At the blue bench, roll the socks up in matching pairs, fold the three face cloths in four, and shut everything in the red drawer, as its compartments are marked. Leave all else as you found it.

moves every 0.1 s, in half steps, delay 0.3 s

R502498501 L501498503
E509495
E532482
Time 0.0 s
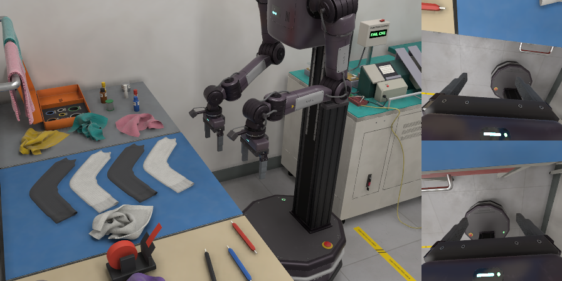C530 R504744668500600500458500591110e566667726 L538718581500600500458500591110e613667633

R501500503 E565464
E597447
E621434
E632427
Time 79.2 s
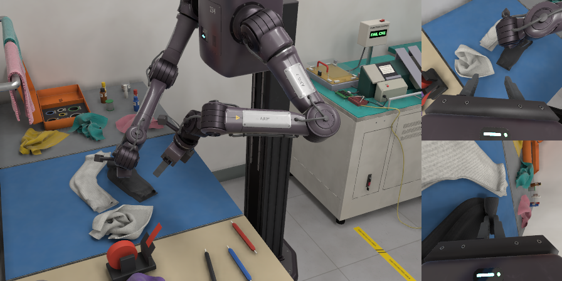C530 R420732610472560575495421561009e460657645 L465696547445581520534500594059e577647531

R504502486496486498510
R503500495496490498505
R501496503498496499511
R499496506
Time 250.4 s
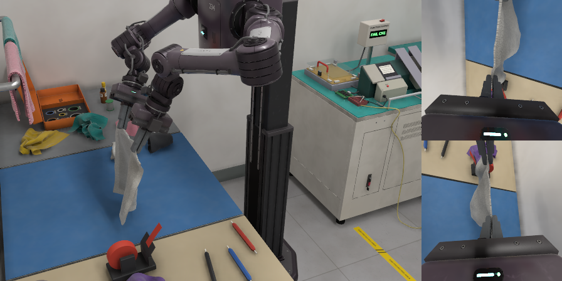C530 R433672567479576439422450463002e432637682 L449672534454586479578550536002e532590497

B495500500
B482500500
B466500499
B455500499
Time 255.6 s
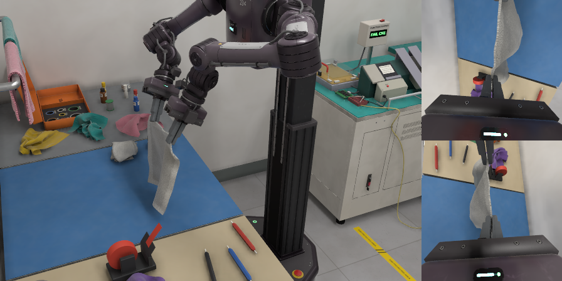C530 R457672578480576439421450464002e456637693 L473671545454586479578550536002e555590509

R576506540505498489500 L575508538505498489500
R579508544505498489500 L581508540506498487500
R564512537505500489500 L568512534504498486500
R547518527508500488500 L547516527504498486500
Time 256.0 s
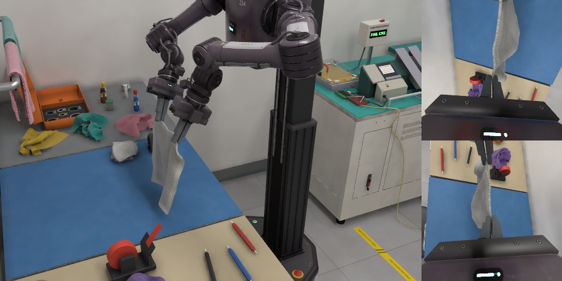C530 R465673582483578440419454463002e457639694 L481672549458589481580546537002e558591508

R524524514506500492500 L524524516504500491500e491498500
R506530505503500495500 L507532503503500495500e496506500
R501536503501500494500 L500536500502500496500e495514502
R499542502503500495500 L501542503503500495500
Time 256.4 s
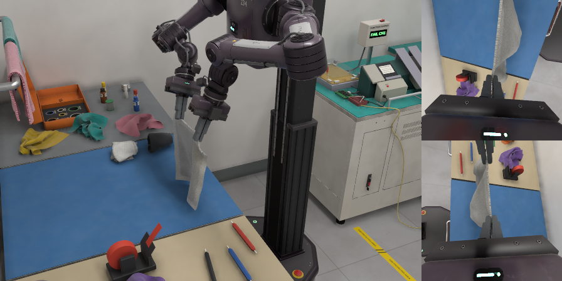C530 R478676589489582444416462461002e459641695 L494676555466593484584538539002e558592508

R494544499503498495500 L494544499503500495500
R483544494503498495500 L481544493503500495500
R467546486503500493500 L467544486503500493500
R456548481502500492500 L456546481503500493500
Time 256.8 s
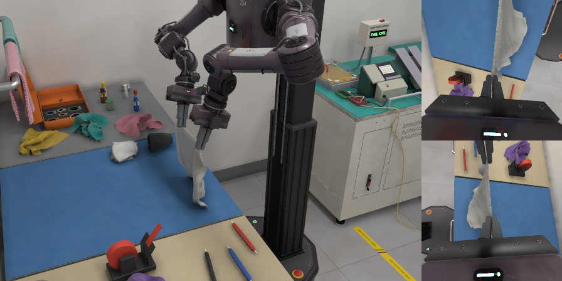C530 R478685589493583445415466460002e462643698 L494685555470594485585534540002e556595508

R450548479502500492500 L451548477505500494500
R450548479503500495500 L451548477504500495500
R450548479503500495500 L452548480503500495500e452514513
R452550480 L452550480e448516517
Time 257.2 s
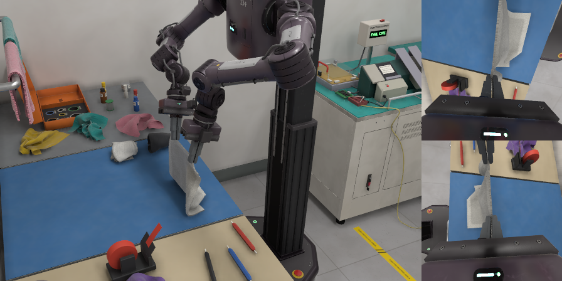C530 R470696585498585447413472459002e462644697 L485696551475596488587528540002e549599510

R450552479502502496500 L451552477502500496500e449518520
R450552479502500496500 L451552477502500496500e452526522
R450550479502500496500 L451548477502500496500e450528525
R452546480502500496500 L452544480502498496500
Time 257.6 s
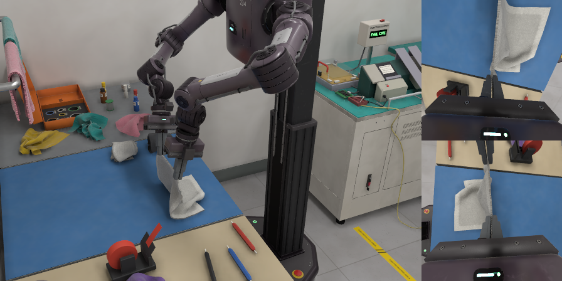C530 R458707580501586448412476459002e462645690 L474707546478597490588524541002e539602513

R456540481502500496500 L454538481
R456534481 L458534480501500498500
R458532482501502498500 L458530480
R458530482 L458530482501500498500
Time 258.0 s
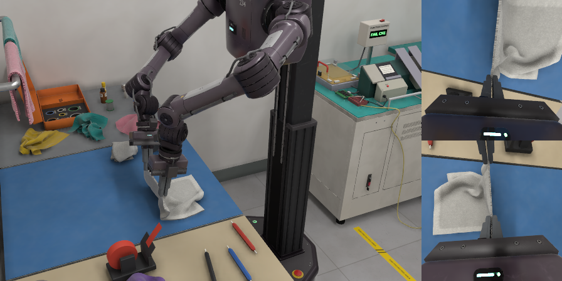C530 R447719574504586450412479458002e462645681 L463718540481598491588521542002e529608518

R459528483501500498500 L459528483
R463524485501500498500 L464524483501500498500
R472518489503500499500 L471518486501500498500
R477514492503500499500 L477514492501500498500
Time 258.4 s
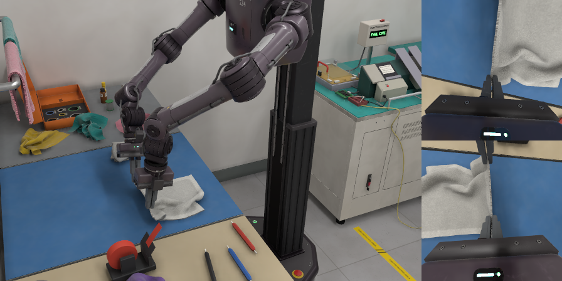C530 R437726570505586450411481459002e462642669 L453726536483598492589519542002e522613524

R488506497501500498500 L488506497
hold
hold
hold
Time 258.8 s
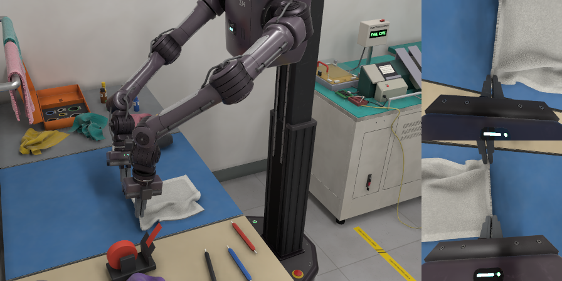C530 R431731566506587451411483458002e463639659 L446730533484598493589518542002e517616529

hold
L502498501499500497500
R503496504
R504496506
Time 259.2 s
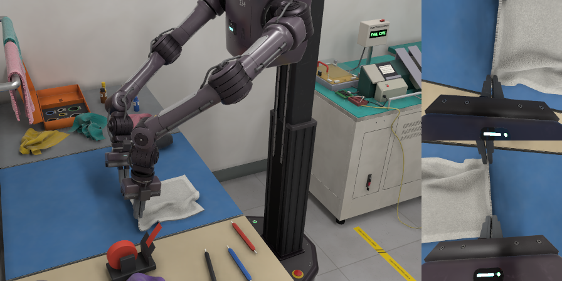C530 R431731566506587451411483458002e463639659 L446730533484598493589518542002e517616529

R504496506
hold
hold
R499504502 L500506500503500495500
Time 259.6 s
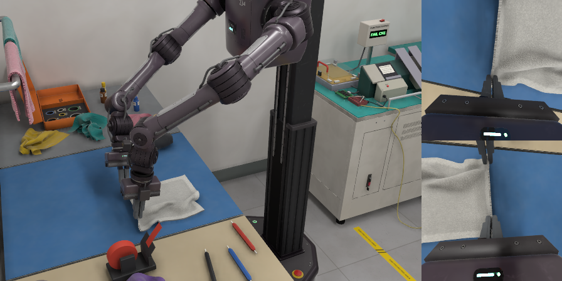C530 R431730566506587451411483458002e463639660 L446730533485599492589517542002e516616529

R497510501 L496512498504500491500
R496510500 L496512500505500489500
R496508503 L496508500504500491511
R500502504 L499502502503500495500
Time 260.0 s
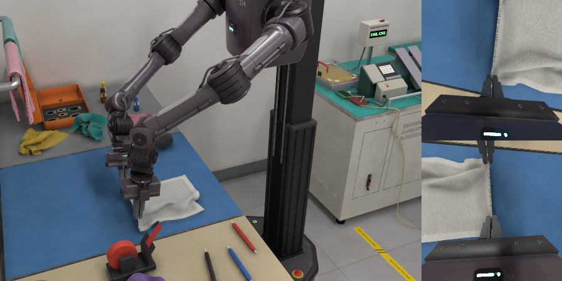C530 R430731566506587451411483458002e463639657 L446732532487599494590515542002e514617532

hold
hold
hold
hold
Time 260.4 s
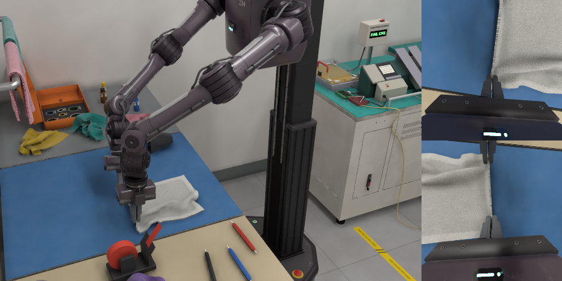C530 R429733566506587451411483458002e464638654 L445734532492600496590509542002e511619536

L503498504500500500512
L503496504
L504492502
L505480503502500496500
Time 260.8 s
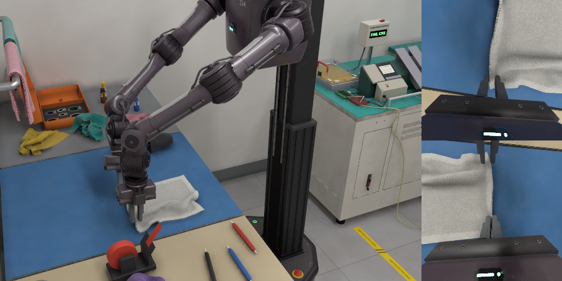C530 R429733566506587451411483458002e464638654 L445733532492600496590509542020e511619536

L507468503504500491500
L507462503505500489500
L512468503502500490500
L523482508503500495500
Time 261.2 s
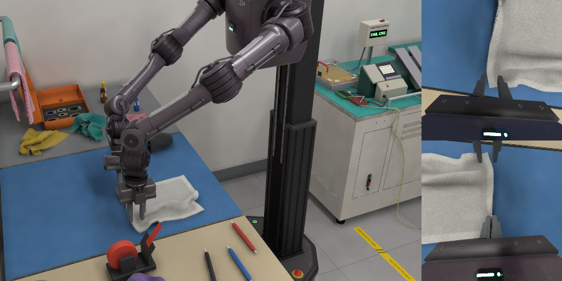C530 R429733566506587451411483458002e464638654 L445731532494600498590506542025e511617536

L533498514501500498500
L547510518e522496477
L554512521
L550510521
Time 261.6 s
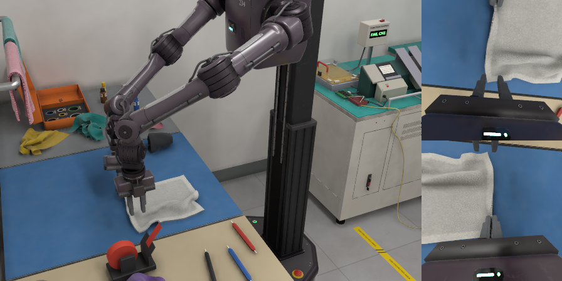C530 R429733566506587451411483458002e464638655 L448726533500600500591500542025e512615533

L542508520
L524506514
hold
L501498503
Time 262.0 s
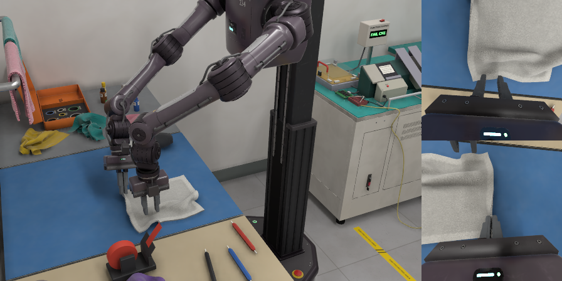C530 R429733566506587451411483458002e464638654 L459729537500600500591500542025e519614527

hold
hold
hold
hold
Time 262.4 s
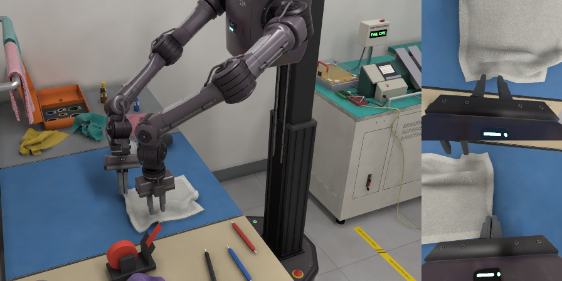C530 R429733566506587451411483458002e464638654 L461729538500600500591500542025e519614526

R506496505
hold
hold
hold
L501520503
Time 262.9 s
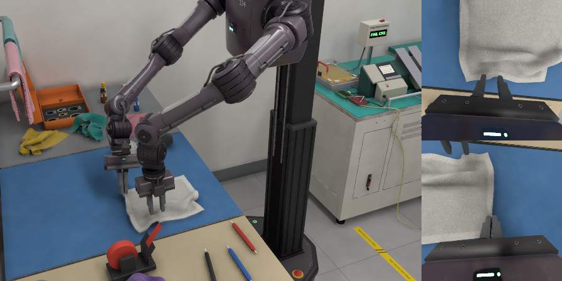C530 R429733566506587451411483458002e464638655 L461729538500600500591500542025e519614526

L501540503
L503544504
L501536503500500500506
L504520502
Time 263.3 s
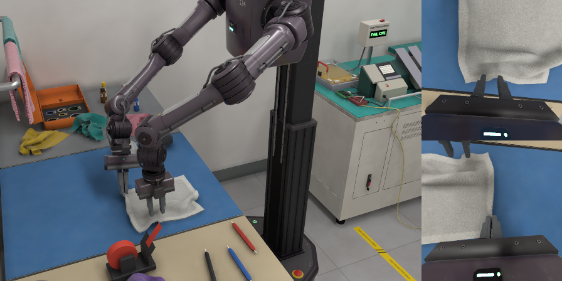C530 R429733566506587451411483458002e464638655 L461734538500600500591500542025e518617528

L504504500499500502511
R503498504 L507506494
L510504489500500500516
L513504486
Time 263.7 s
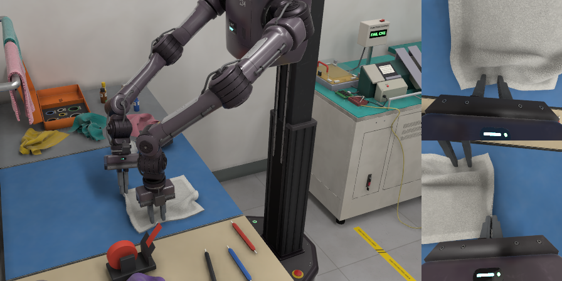C530 R430733566506587451411483458002e464638655 L461738538500600500591500542025e517620530

L517504483498500499507
L518504480
L517504482499500497505
L517504482
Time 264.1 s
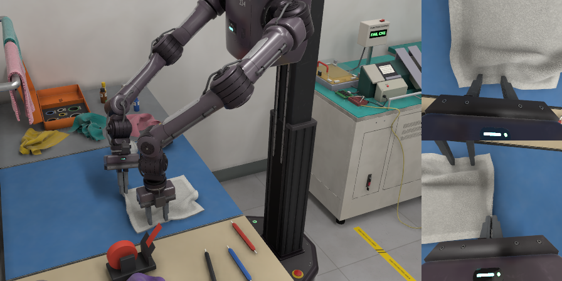C530 R429733566506587451411483458002e464638655 L461738536499600501591501542047e519620529

L517504483498498499506
L516504485
hold
L511504492
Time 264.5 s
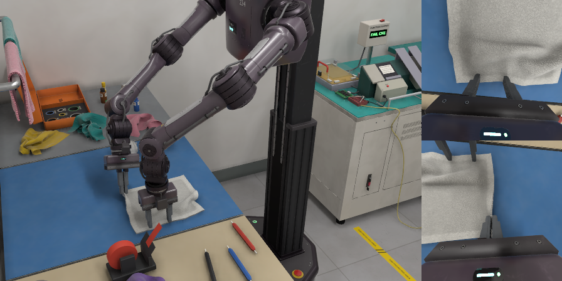C530 R429733566506587451411483458002e464638655 L463738534499600501591500542058e520619528

hold
hold
hold
L512488497496500498494
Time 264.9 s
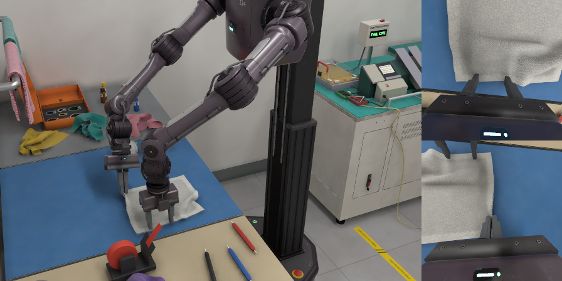C530 R429733566506587451411483458002e464638655 L464738533499600501591500542058e521619527

L515474501496500498490
L512466508498500499490e503476488
L513466515500500500480
L525476527
L541488539500500500478
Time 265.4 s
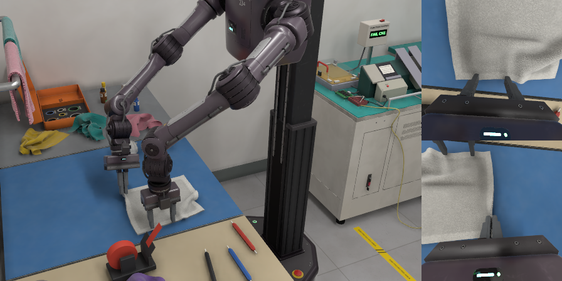C530 R429733566506587451411483458002e464638655 L466735533500600500591500542058e523616524

L558492550
L570494557501500498468
L565496555
L554500545500500500500e514500493
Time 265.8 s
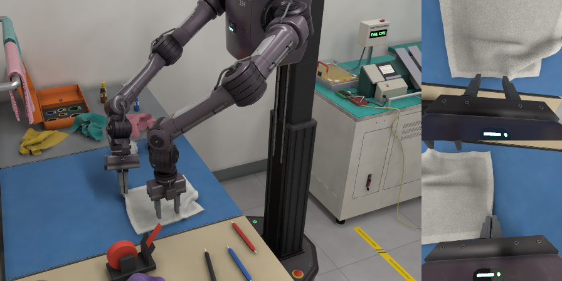C530 R429733566506587451411483458002e464638655 L472731539500600500591500542038e529614520

L541516535
L527532524
L519538516
L513534510
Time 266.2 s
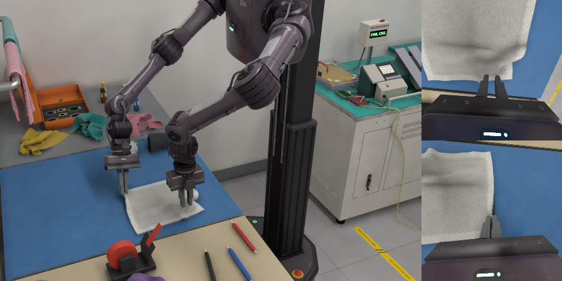C530 R430733566506587451411483458002e464638655 L486731549500600500591500542014e534614518

L509520504
L509506500
L514506493
L521506488
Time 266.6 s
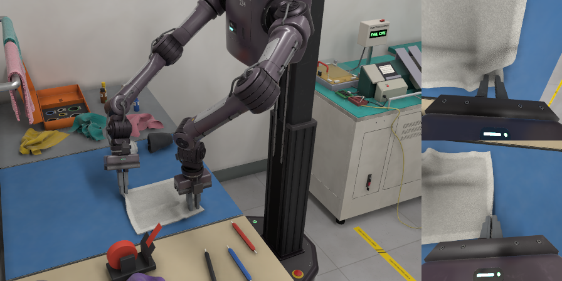C530 R429733566506587451411483458002e464638655 L489738552500600500591500542013e533618519

L526506481
L530506479
L532506475
L531506477
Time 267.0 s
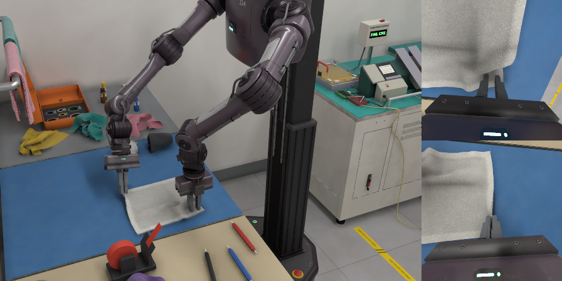C530 R429733566506587451411483458002e464638655 L490738551499600501591501542013e536617518

L528506478
L525506479
L522506482
L518506486
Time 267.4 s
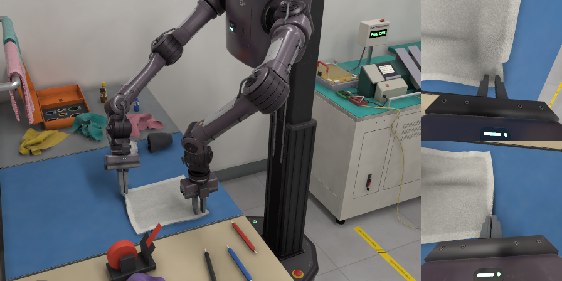C530 R429733566506587451411483458002e464638655 L494738548499600501591501542013e540616516

hold
hold
hold
L508488493497500496503
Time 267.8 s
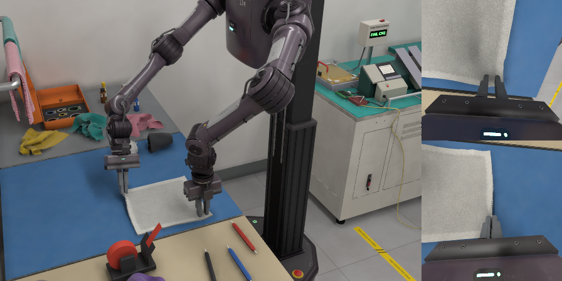C530 R429733566506587451411483458002e464638655 L496738545499600501591501542013e542616515

L504472491497500496506
L491464496e493480497
L485466499500500500511e487480498
L471474500
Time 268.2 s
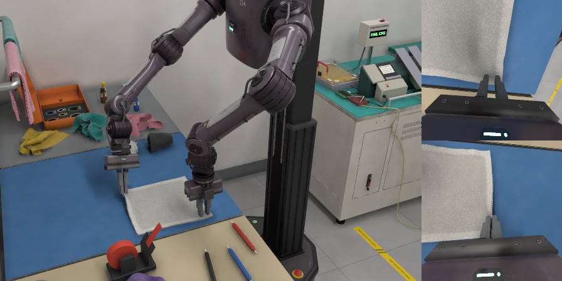C530 R429733566506587451411483458002e464638654 L497736544500600500591500542014e543614514

L456484495501500498504
L435490487500500496500
L418492481500500496505
L408494479502500496500
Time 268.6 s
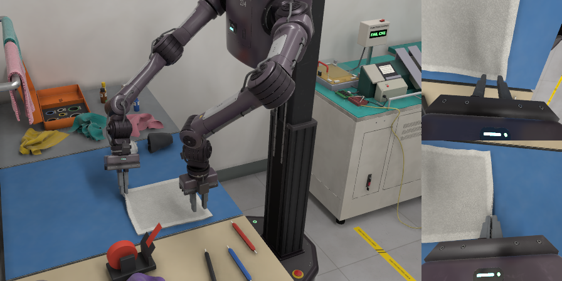C530 R429733566506587451411483458002e464638655 L492731543500600501591499542028e541611514

L402494478502500496504
L404494479
L414494481501500498500
L448496489e457520544
